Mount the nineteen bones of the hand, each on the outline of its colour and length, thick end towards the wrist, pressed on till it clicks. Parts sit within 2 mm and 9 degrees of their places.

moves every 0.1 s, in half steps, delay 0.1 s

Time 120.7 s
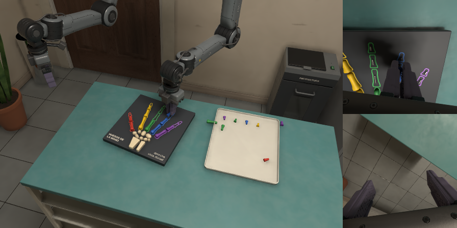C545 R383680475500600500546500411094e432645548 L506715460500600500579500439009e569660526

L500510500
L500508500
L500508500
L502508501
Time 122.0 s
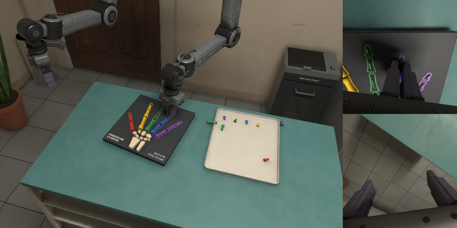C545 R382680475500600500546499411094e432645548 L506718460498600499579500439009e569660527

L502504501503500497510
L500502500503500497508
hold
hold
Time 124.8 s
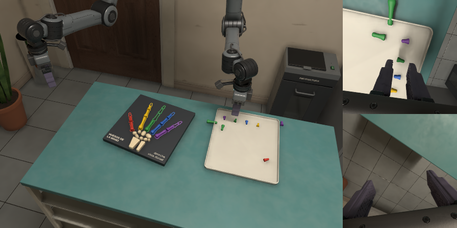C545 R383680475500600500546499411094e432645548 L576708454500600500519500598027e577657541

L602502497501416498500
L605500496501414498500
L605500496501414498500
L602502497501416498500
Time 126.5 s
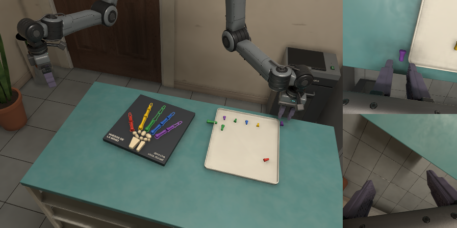C545 R383680475500600500546500411094e432645548 L627717454500600500404500529027e576659518

L495504479
L494508475
L495508477
L496510486
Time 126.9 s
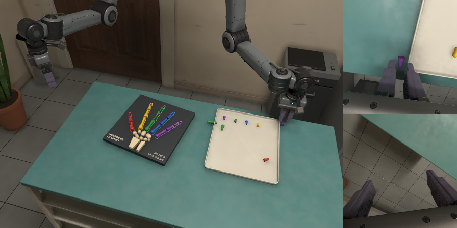C545 R383680475500600500546500411094e432645548 L626718450500600500404500529011e576659514

L499510496
L500510500
L500510500
L500510500
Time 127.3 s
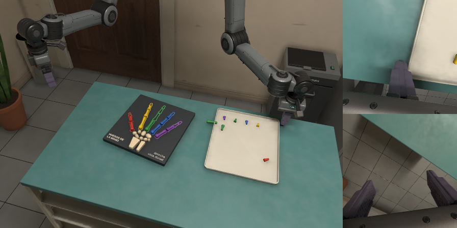C545 R383680475500600500546500411094e432645548 L626720448500600500404500529000e574659511

L500508500
L500506500
L503504499
L504504495
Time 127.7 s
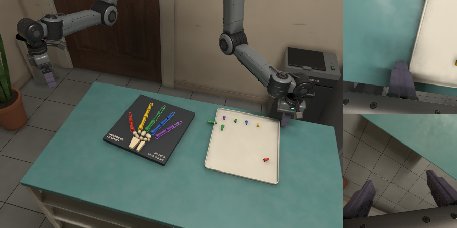C545 R383680475500600500546500411094e432645548 L626721448500600500404500529000e572659510

L508504490
L509504486
L510504484
L510504484
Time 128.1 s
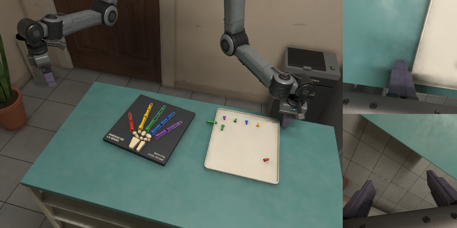C545 R383680475500600500546500411094e432645548 L627721446500600500404500529000e573658508

L508504488
L505502493
L503498497
L500492500500500500527
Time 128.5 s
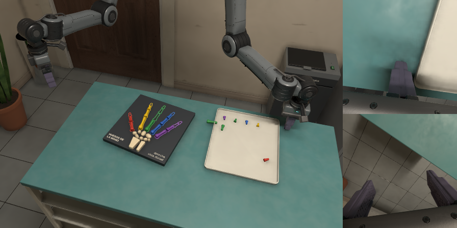C545 R383680475500600500546500411094e432645548 L629721444500600500404500529000e574658505

L499482502
L502478507
L502482518500498500500
L503490527500496500500
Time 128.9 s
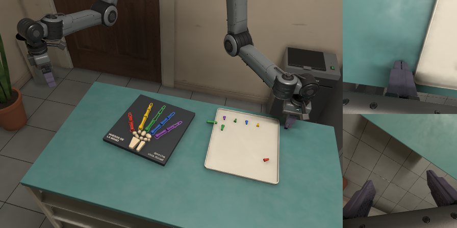C545 R383680475500600500546500411094e432645548 L629718444500600500404500529007e577658507

L502496524500496500500
L501500515
L500500506500498500500
hold
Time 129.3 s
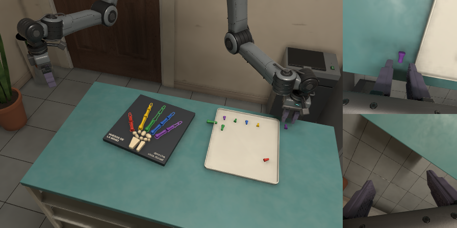C545 R383680475500600500546500411094e432645548 L629717449500600500404500526027e578658512

hold
L502508501
L502518501
L498526499
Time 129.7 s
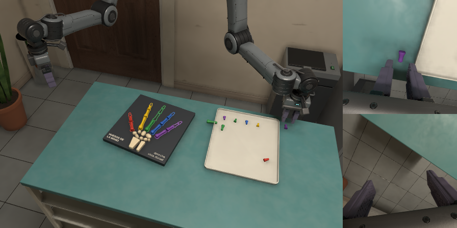C545 R383680475500600500546500411094e432645548 L630717449500600500403500526027e577658512

L498528499
L499522502
L501514503
hold
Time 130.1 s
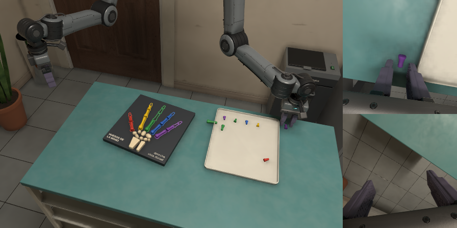C545 R383680475500600500546500411094e432645548 L629723449500600500403500526027e572658508

L501500498
L499500497500500500473
L500500500
hold
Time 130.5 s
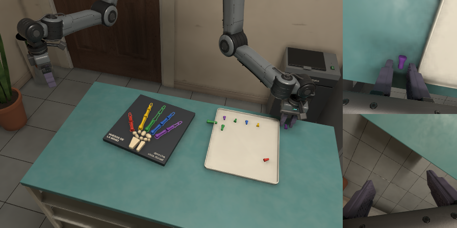C545 R383680475500600500546500411094e432645548 L630724449500600500403500526027e572658507

hold
hold
hold
hold
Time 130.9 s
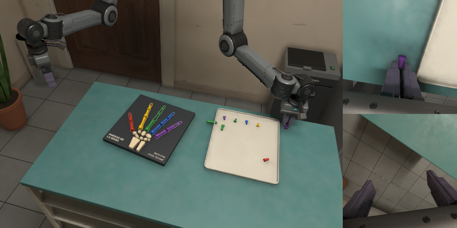C545 R383680475500600500546500411094e432645548 L630724449500600500403500526009e572658507

hold
L500492500
L500482500
L502468501
L498460499
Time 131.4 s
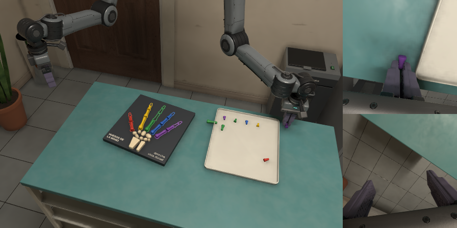C545 R383680475500600500546500411094e432645548 L630721449500600500403500526009e573658508

L485456499500502500500
L468456500500504500500
L442466501500508500500e525498551
L418476499499514502500e508500551
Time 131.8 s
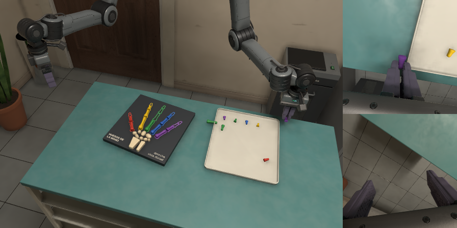C545 R383680475500600500546500411094e432645548 L625711449501600500404501528009e583658517

L394488499499516502500e501500545
L384496500500518500500e500498538
L380500499502520501500
L378502498501518503500
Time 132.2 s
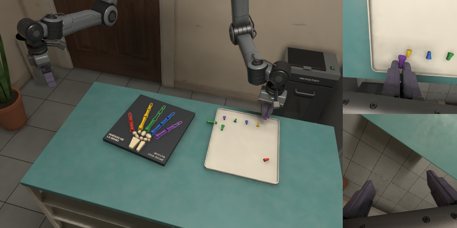C545 R383680475500600500546500411094e432645548 L601709449501600500409501540009e584658528

L378500498499518502500
L378500498499520502500
L378500498499520502500
L379498496499518502500
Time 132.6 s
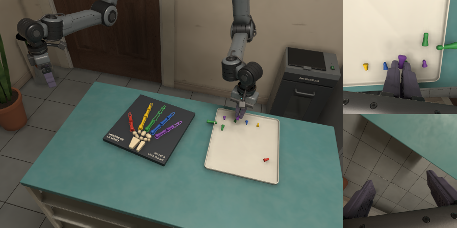C545 R383680475500600500546500411094e432645548 L574709449500600500415500553009e586657530

L379498496500518500500
L379498496500520500500
L379500496499520502500
L379500496499518502500
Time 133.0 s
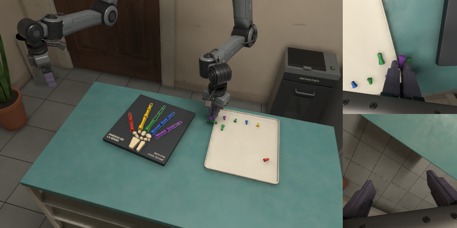C545 R383680475500600500546500411094e432645548 L546709449501600501424500565009e586657522

L381498495499518502500
L392500494499518502500
L410508496500514500500
L433514498498510499500
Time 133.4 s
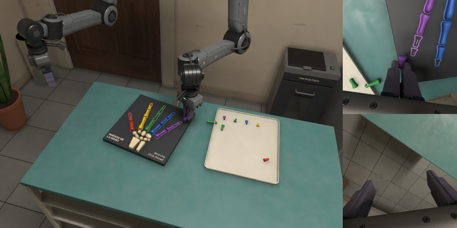C545 R383680475500600500546500411094e432645548 L521709448500600500434500575009e577659512

L460516499
L483518500499502502500
L496514501
L500508500
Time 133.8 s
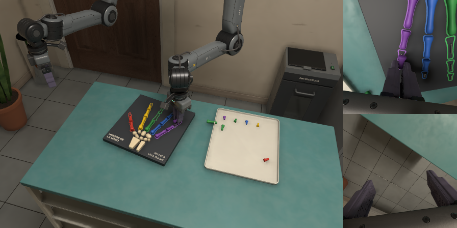C545 R383680475500600500546500411094e432645548 L514713448500600500437500577009e569659511

hold
hold
hold
L500506500500502500500
L500512500
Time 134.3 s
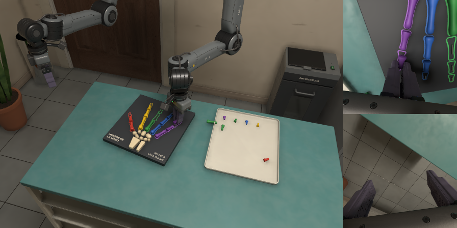C545 R383680475500600500546500411094e432645548 L514714448500600500437500577009e568659512

L500514500
L501512498
L501510498
L500510500
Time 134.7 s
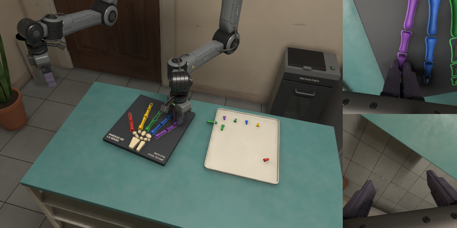C545 R383680475500600500546500411094e432645548 L514717447500600500437500578009e565659513

L500508500
L500506500
hold
hold
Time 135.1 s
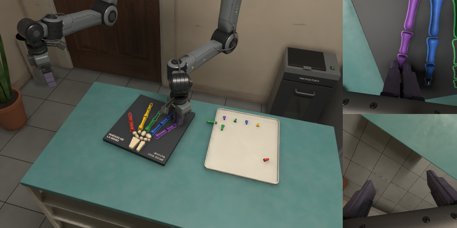C545 R383680475500600500546500411094e432645548 L514718447500600500437500578009e564660515

L501508503
L502512505
L504516506
L504518506
L506520506
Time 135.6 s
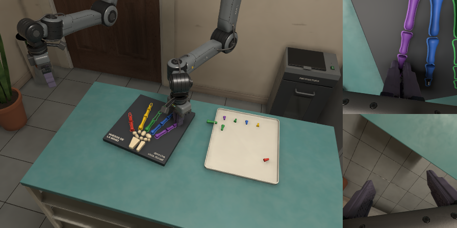C545 R383680475500600500546499411094e432645548 L514718447499600499437500578009e563660516

hold
L503512503
L500502500503500497510
L500500500503500497508
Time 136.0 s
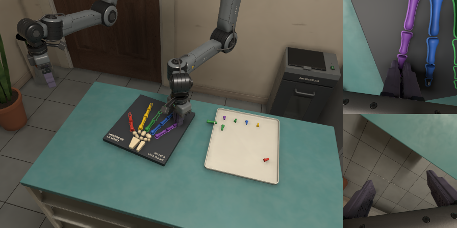C545 R383680475500600500546500411094e432645548 L514718447499600499437500578009e563660516

hold
hold
hold
hold
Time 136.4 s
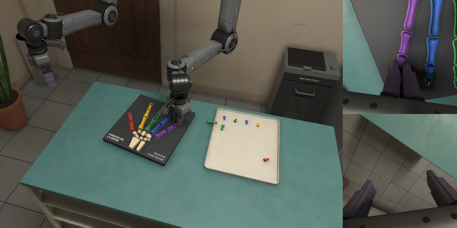C545 R383680475500600500546500411094e432645548 L514718447500600500437500578009e564660514

hold
hold
hold
hold
L500494500499500502500
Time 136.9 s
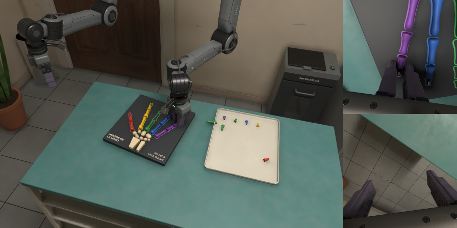C545 R383680475500600500546500411094e432645548 L514718447500600500437500578017e564660514

L500484500
L502474501
L503466497500500500510
L513466492500502500500
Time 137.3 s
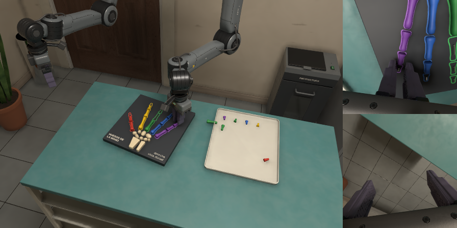C545 R383680475500600500546500411094e432645548 L514714448500600500437500578017e566659513

L525470488
L548482477500506500500
L569494465500510500500
L585500456500512500500
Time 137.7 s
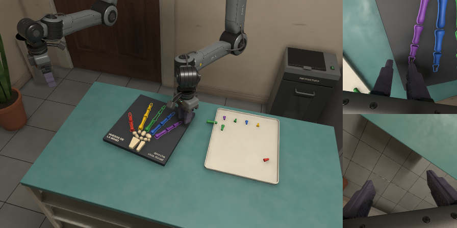C545 R383680475500600500546500411094e432645548 L522709443500600499440500580027e572659510

L595500451500514500500
L602500449501514498500
L603500447501514498500
L601500446500514500500
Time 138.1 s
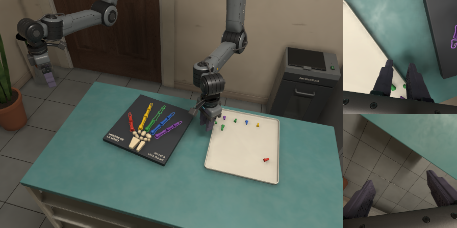C545 R383680475500600500546499411094e432645548 L544709433500600500449500586027e574659512

L601500446500514500500
L603500447498514499500
L603500447498512499500
L601500448501512498500
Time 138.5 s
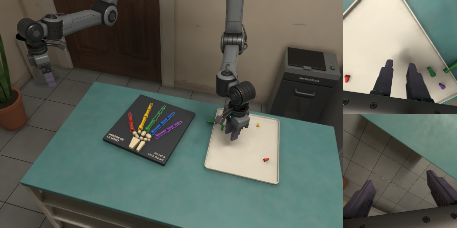C545 R383680475500600500546499411094e432645548 L567709421499600500458500591027e572658508

L601500448499514497500
L601500448498514499500
L592506454500512500500
L575514460498510499500
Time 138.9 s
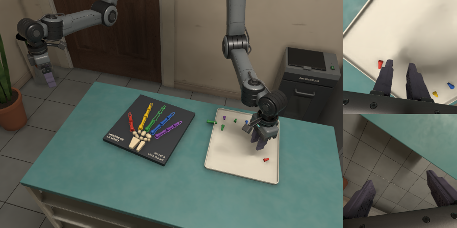C545 R383680475500600500546500411094e432645548 L589709410499600500468499595027e572656497

L555522470498508499500
L531526483
L515524493
L505516498
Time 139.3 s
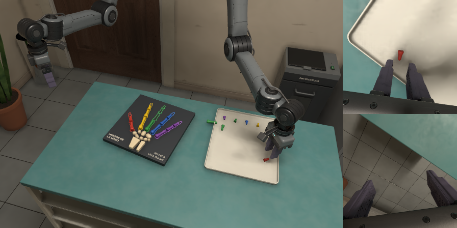C545 R383680475500600500546499411094e432645548 L600714404499600500473500596027e572652488

L500508500501500498500
hold
hold
hold
L499510502
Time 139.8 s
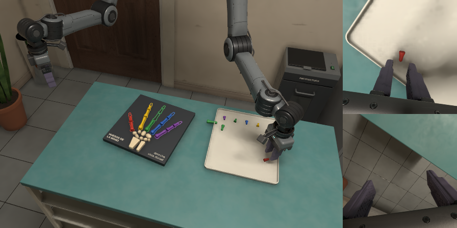C545 R383680475500600500546500411094e432645548 L600716404500600500473500596027e572652487

L499518502500498500500
L499524502
L500526500500498500500
L500522500
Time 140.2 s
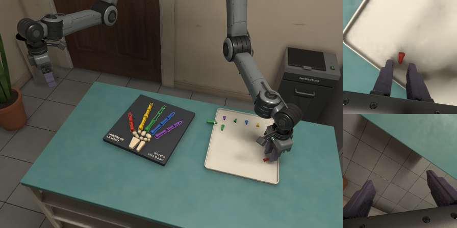C545 R383680475500600500546500411094e432645548 L600719404500600500472500596027e571652487

L501512498
L500506500
L500502500
hold
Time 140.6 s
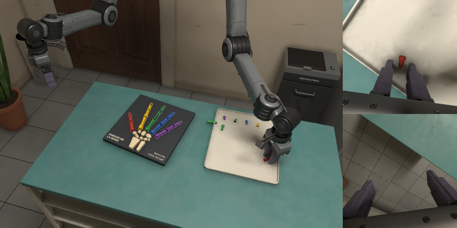C545 R383680475500600500546500411094e432645548 L600722404500600500471500596027e570651486

L500500500500500500473
hold
hold
hold
hold
